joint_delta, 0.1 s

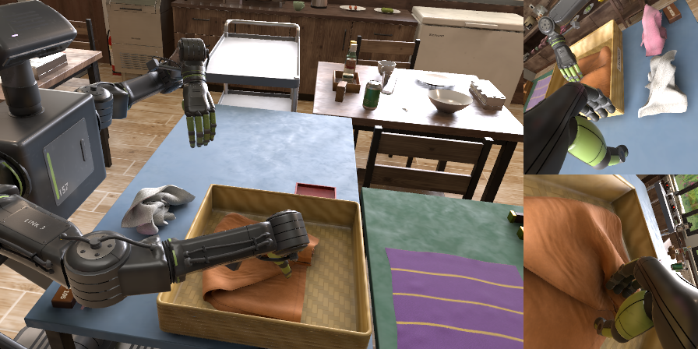R joints 89 23 -88 54 129 -74 -101, 592 -64 38, 28 21 -94, -50 86 4, 46, tips 15 16 124, 20 77 126, 4 77 125, -12 78 121, -28 79 109. L joints 79 75 -43 129 116 -83 -7, 315 219 170, 0 1 -100, -41 91 1, 52, tips 15 -14 124, 21 -80 125, 4 -80 125, -12 -81 122, -28 -83 109. Torso joints 243. Base. Camera 625 -737 667, -11 85 -52, 99 16 5

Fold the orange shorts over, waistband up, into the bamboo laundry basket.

R491500501504495509498499t500500500i500499500m500499500r500501500l500500500 L500500500500500500500499t500500500i500500500m500500500r500500500l500500500
